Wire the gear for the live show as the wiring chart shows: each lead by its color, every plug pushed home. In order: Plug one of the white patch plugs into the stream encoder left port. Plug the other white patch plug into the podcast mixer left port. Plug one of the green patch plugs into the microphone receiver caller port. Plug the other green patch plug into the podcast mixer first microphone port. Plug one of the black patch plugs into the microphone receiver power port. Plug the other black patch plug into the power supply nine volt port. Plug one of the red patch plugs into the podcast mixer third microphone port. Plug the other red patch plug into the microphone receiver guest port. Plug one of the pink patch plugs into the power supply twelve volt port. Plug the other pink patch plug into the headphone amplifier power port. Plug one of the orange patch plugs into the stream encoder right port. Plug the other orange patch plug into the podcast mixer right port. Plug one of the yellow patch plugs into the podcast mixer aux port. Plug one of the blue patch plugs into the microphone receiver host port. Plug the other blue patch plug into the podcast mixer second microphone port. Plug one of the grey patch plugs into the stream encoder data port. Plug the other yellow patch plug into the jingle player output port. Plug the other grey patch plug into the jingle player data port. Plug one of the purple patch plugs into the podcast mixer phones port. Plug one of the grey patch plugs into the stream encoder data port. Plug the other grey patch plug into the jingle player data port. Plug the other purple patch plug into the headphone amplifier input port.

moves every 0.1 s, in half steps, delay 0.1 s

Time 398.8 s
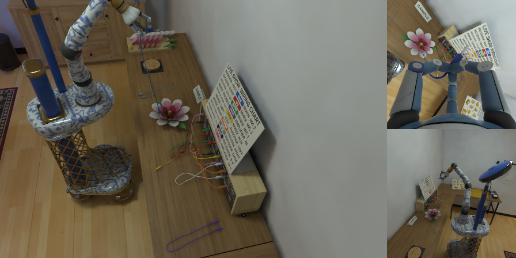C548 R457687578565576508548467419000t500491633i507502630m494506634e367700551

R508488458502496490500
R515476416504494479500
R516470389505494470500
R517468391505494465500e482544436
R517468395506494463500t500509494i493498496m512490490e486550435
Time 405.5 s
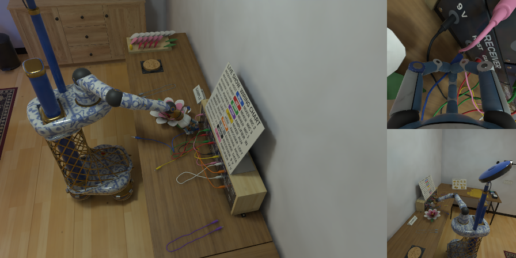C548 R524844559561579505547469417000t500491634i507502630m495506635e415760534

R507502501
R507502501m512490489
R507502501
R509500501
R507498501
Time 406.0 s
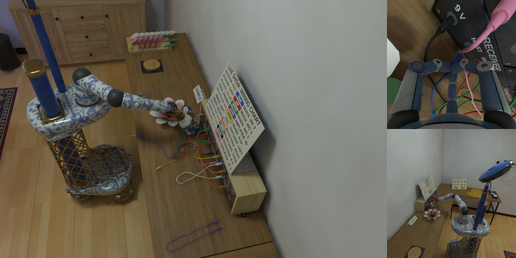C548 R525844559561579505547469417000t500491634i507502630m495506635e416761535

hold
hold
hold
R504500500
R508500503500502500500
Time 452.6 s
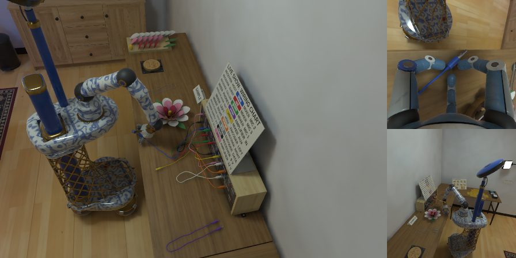C548 R440852550457582537525472593027t500478633i519511633m481511633e433727535

R500510500e508508508
R500510500e508508508
R500508500e505506502
R500500500
Rm499500500
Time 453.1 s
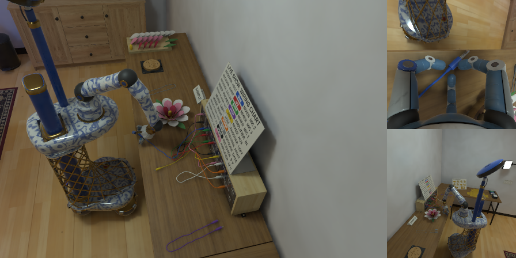C548 R440854549457582536525472593027t500479632i519511633m482511633e434728536

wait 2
Rt500499501
hold
Rt500500501i500499500
R500502500t500505500i496497500m504498500
R500504500
R500506500t500505500i495498500m504497500
R500508500t500504500i495498500m504497500
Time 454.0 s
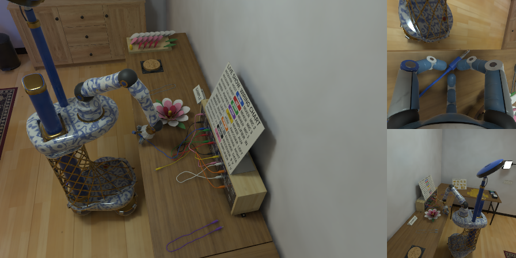C548 R440854549457583536525472593019t500483632i515509633m484510633e434728536

Ri495497500m504497500
R499508503t500504500i500499500m504497500
R499510503t500504500m504497500
Rt500504500m504497500
Rt500504500m504497500
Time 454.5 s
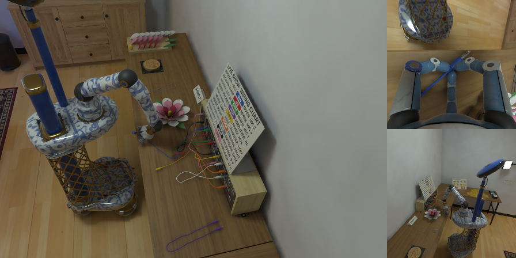C548 R440855549457582536525472593010t500488632i514508632m490507632e434729536

Rt500502500i500500501m499499500
R498508501t500503497i495497497m504496496
Ri494497497m505496496
R499506503t500503498
R499502503
R499494503
R498486501
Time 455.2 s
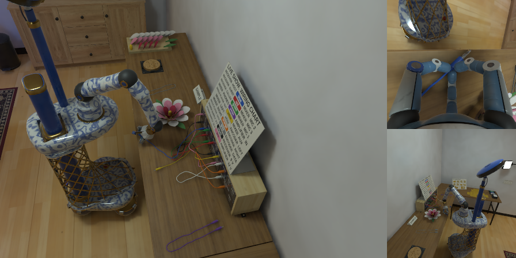C548 R440855550457582537525472593006t500490632i511507630m492506632e434729536

R498476501
R500470500t500504498i498499499m505496496
R500464500i497498499m506495495
R500454500t500505497m507495495
R500446500t500506496i496498498m508494494
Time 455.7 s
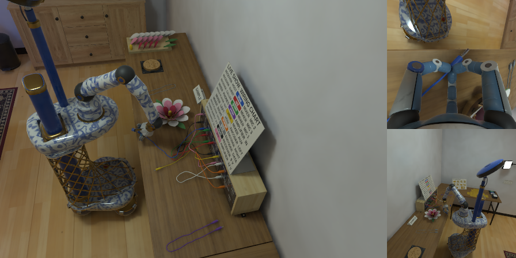C548 R440846550457583536525472593003t500491632i508505629m492506632e430722537

R500438500
R498438501t500507496i497498499m509493493
R498442501t500507495i496498498m510492492
R500456500t500508495i495497498
R500470500i495497497m511491491
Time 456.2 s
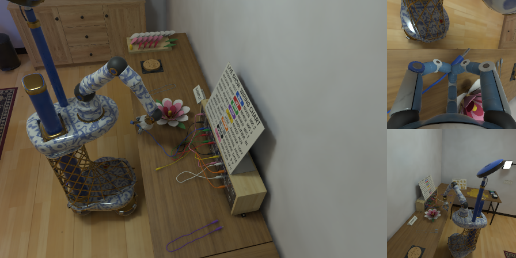C548 R440831550457583536525472593001t500491632i507504628m493507633e422712540

R500484500t500509494
Rt500508495i496498498m510492492
hold
hold
R502498499m510491491
R507490497500506500500
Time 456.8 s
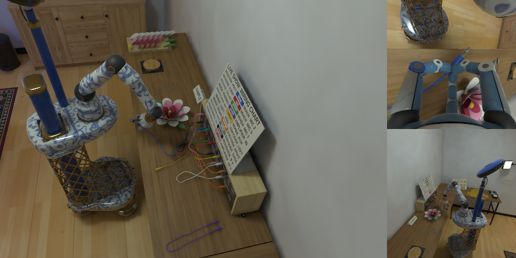C548 R440829550457582537525472593001t500492633i506504629m493507633e421711541

R517482493500516500500
R525472487501526502500
R532464484501532502500
R537458485500536500500
R537458485502538499500
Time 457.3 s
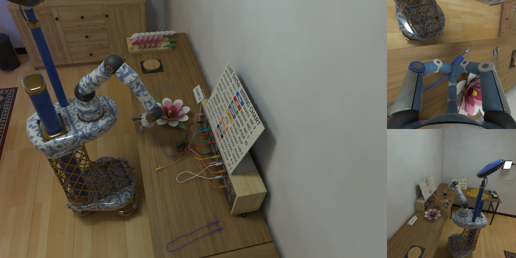C548 R446823547464582544543472586001t500492633i506504629m493507633e418709539

R539458484503540501500
R541460483503540501500i495497497m511491491
R541462483503538501500t500509494i494496496m512490490
R538464482502538499500t500510492i493496494m513489488
R541466483502540499500t500508495i495497497m510491491
